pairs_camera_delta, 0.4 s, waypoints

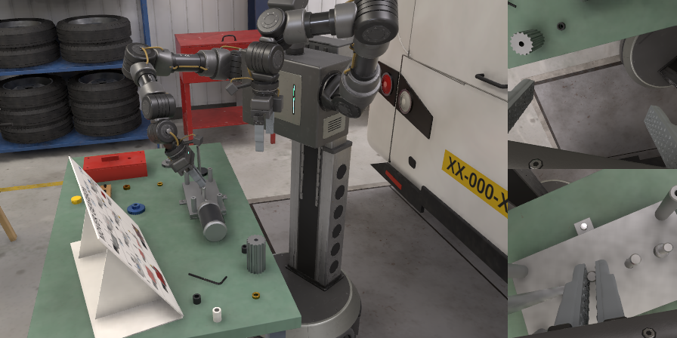R -168 42 1554, 53 74 41, 6 44 -89, 8. L 29 -82 1254, 1 89 45, 24 -44 87, 110. Base. Camera 1633, -1 -90 -45

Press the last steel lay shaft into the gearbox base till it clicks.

R: position x=-1 y=-1 z=-1 rotation rx=+0.1 ry=+0.0 rz=-0.1 grip=+15 | L: position x=+0 y=+0 z=+0 | base forward=+0 left=+0 turn_left=+0.0
